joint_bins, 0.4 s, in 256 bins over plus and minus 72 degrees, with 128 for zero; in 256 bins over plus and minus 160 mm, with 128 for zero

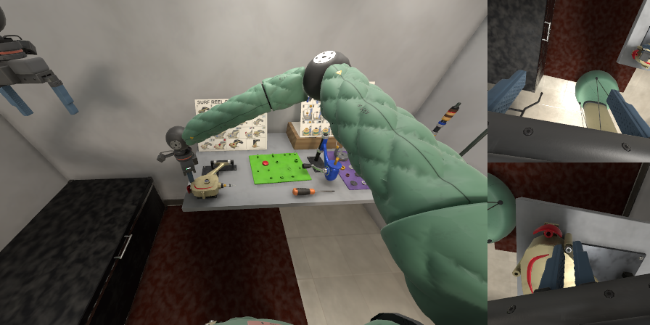R joints 102 5 -116 98 -81 64 155, 656 196 886, 0 0 -100, 92 39 0, 13. L joints 127 76 -106 113 106 -105 38, 603 499 1233, 0 0 -100, 0 -100 0, 110. Torso joints 658. Base. Head -4 41. Camera 128 -1 1427, 75 -5 -66, -7 -100 0

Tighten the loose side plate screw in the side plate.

125 129 131 128 125 132 47 52 128 128 128 128 128 128 128 255 127 128 128 128 128 128
